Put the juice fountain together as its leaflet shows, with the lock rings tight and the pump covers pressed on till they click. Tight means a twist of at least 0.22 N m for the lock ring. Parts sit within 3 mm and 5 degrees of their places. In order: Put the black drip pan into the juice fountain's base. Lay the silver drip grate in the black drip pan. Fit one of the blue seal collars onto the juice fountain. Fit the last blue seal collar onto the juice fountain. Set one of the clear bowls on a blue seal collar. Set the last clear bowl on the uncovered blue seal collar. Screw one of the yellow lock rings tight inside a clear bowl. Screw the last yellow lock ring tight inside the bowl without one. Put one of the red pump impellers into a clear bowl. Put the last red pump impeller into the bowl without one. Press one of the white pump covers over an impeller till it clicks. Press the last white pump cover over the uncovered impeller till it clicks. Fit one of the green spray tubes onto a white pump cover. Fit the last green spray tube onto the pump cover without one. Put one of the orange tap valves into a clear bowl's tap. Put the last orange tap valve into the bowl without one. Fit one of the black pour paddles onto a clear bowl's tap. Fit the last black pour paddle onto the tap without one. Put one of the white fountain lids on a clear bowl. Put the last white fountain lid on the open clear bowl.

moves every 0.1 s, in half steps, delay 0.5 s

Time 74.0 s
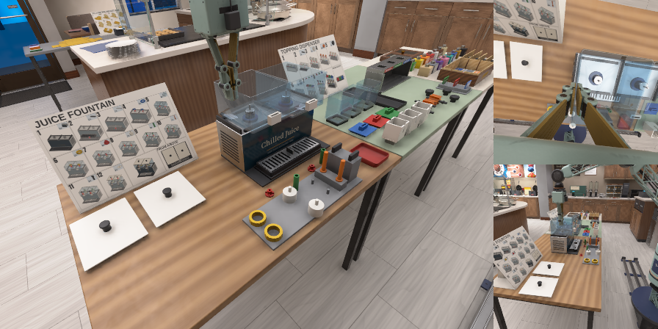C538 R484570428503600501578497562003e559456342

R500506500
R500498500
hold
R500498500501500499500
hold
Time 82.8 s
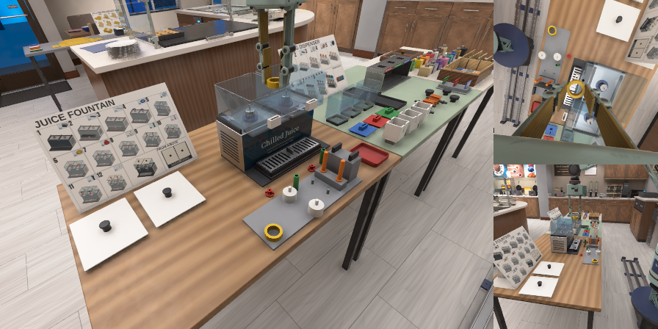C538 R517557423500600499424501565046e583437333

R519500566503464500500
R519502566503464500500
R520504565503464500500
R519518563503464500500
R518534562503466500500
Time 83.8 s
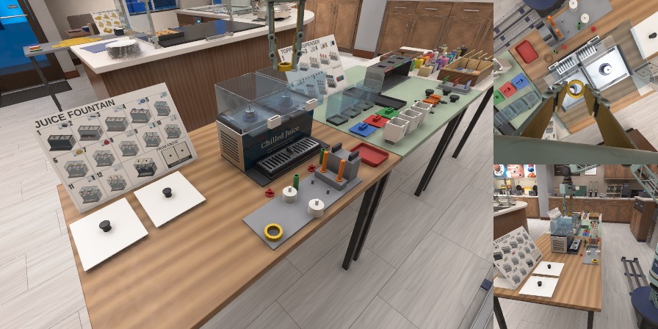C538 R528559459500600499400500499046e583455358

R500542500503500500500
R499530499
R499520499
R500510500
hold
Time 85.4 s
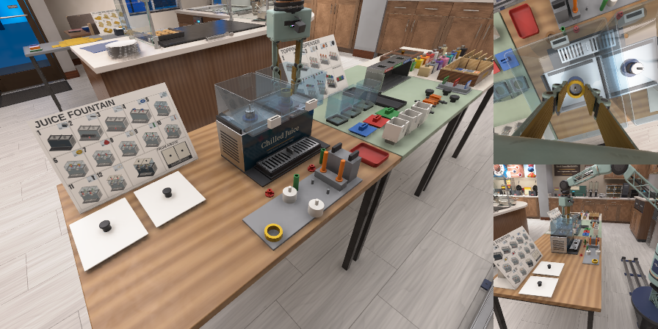C538 R531585470500600500402500478046e582467369

R500510500
R500510500
R500500500
hold
hold
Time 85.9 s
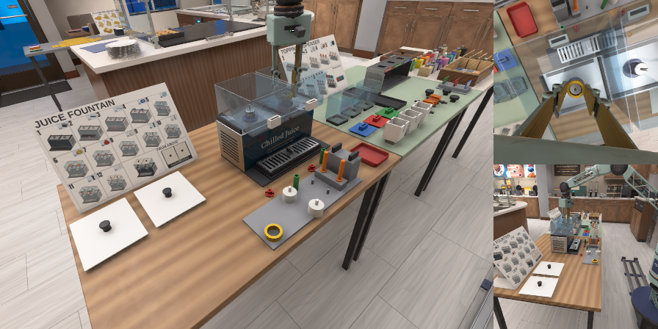C538 R531588470500600500402500478046e581467369

hold
hold
hold
R500500500500506500500
R499502499501534501500
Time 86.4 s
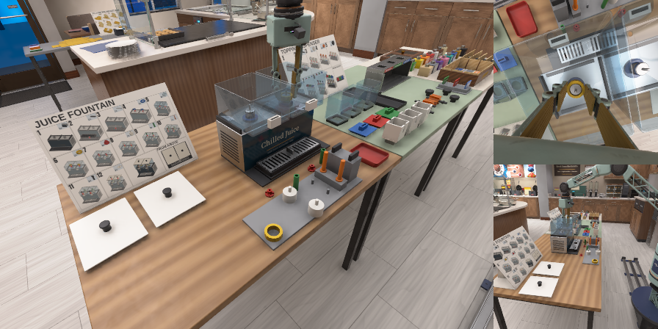C538 R531588470500600500402501478046e581467369

R499502499500564503500
R500502500499578501500
R500502500499580501500
R500504500501580501500
R499504499500580500500
R499504499499580501500
R500504500500580503500
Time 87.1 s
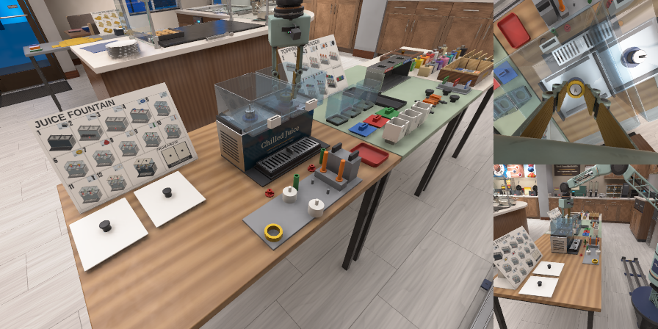C538 R531589470500600501400500504046e581467369

R500504500500580500500
R500504500500580500500
R499504499500580500500
R499504499500580500500
R499504499500580500500
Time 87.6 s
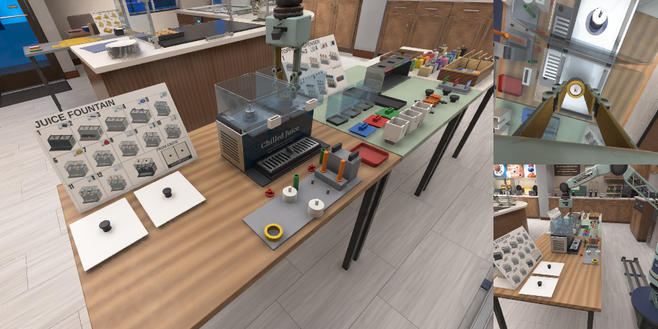C538 R531589470501600500426500567046e581468370

R500504500500580500500
R500504500500580500500
R499504499500580500500
R499504499500580500500
R499504499500578500500
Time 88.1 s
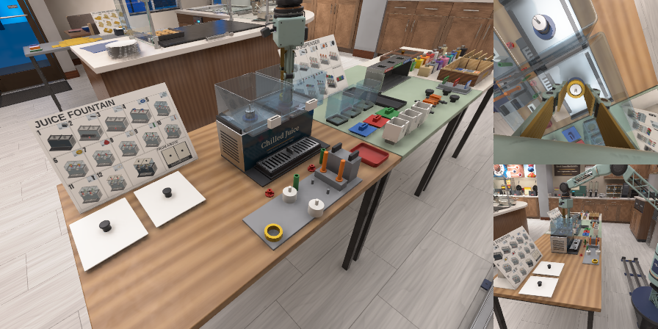C538 R531589470501600500503500600046e581468370

R499504499500578500500
R499504499500578500500
R499504499500578500500
R499504499500578500500
R499504499500580500500
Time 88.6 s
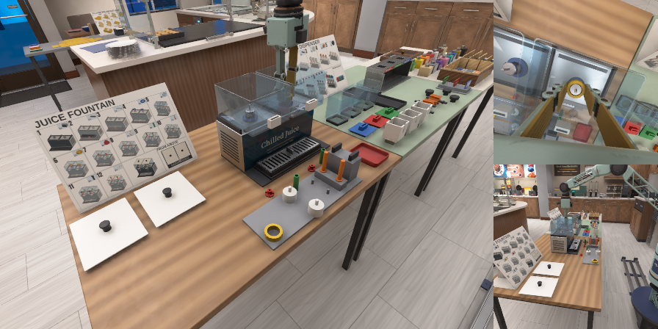C538 R531589470500600500572500569046e581468370

R499504499500580500500
R499502499499578501500
R499502499499578501500
R499502499500580500500
R499502499500578500500
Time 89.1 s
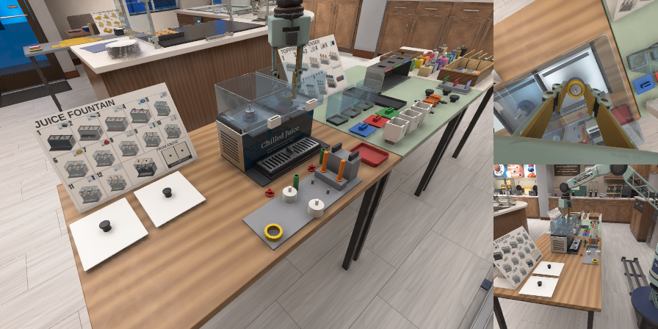C538 R531589470500600500600500501046e581468370

R499502499499578501500
R499502499499578501500
R499502499500578500500
R499502499500578500500
R499502499499578501500
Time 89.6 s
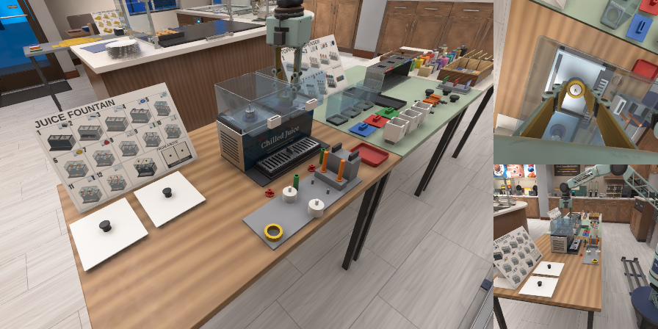C538 R531589470500600500572500431046e581468370

R499500499500580500500
R499500499500580500500
R499500499500578500500
R499500499501578501500
R499500499500568500511
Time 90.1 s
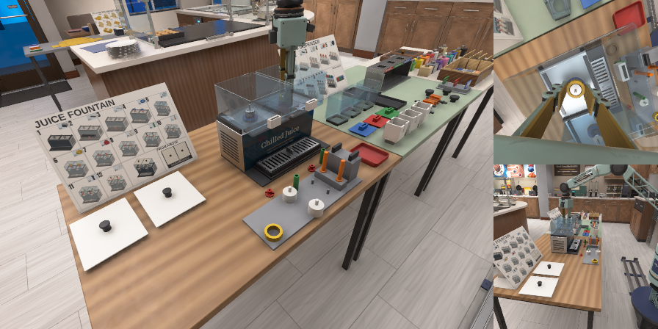C538 R531589470500600500505500400046e581468370

R499500499500538500500
hold
hold
R501500501500488500500
R501500501500458500500
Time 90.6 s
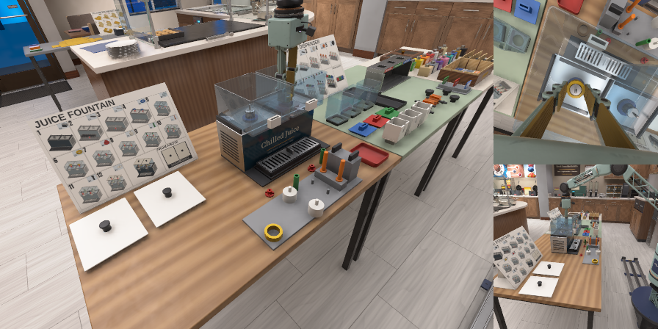C538 R531589470500600500440500420046e582467370

R500500500500432500500
R500500500500422500500
R500500500500420500500
R500500500500420500500
R500500500500420500500
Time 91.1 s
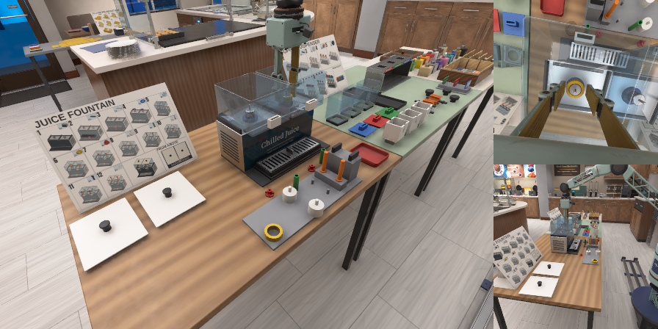C538 R531589470500600500425500434057e581467369

R500500500500420500500
R500500500500420500500
R500500500500420500500
R500500500500422500500
R500500500500422500500
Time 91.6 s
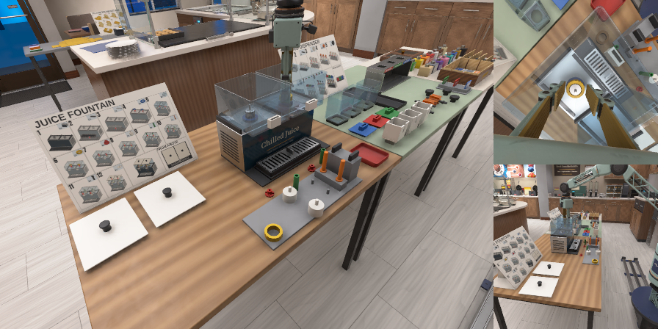C538 R531589470500600500487500401057e582467369

R500500500499420499500
R500500500499420499500
R499502501500422500500
R500500500500422500500
R500500500500420500500
